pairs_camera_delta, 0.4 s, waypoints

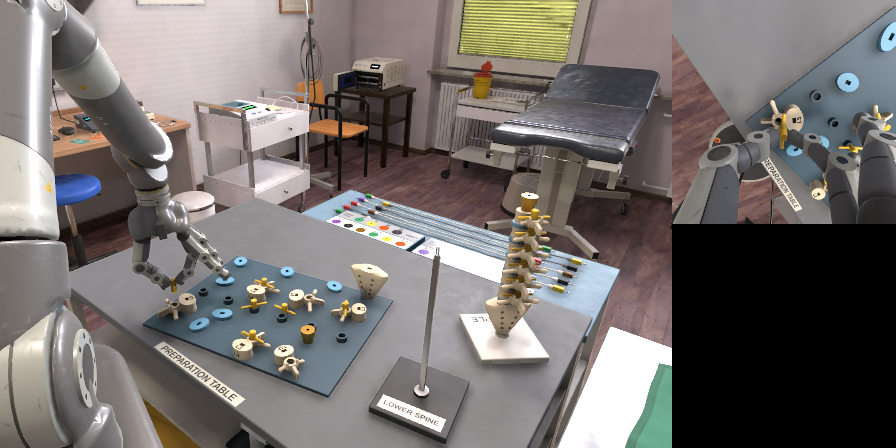R -339 110 989, 4 89 45, 92 -21 34, 8, tips 0 -17 175, 30 98 175, 0 13 177, -30 103 174. Base. Camera 1405, 1 -90 -43

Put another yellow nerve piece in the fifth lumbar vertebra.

position x=-5 y=+20 z=+3 rotation rx=+0.2 ry=-9.7 rz=-4.8 grip=-8 thumb thumb_x=+0 thumb_y=+5 thumb_z=-2 index index_x=+0 index_y=+0 index_z=+0 middle middle_x=+0 middle_y=-10 middle_z=-4 ring ring_x=+0 ring_y=+5 ring_z=-2 | base forward=+0 left=+0 turn_left=+0.0
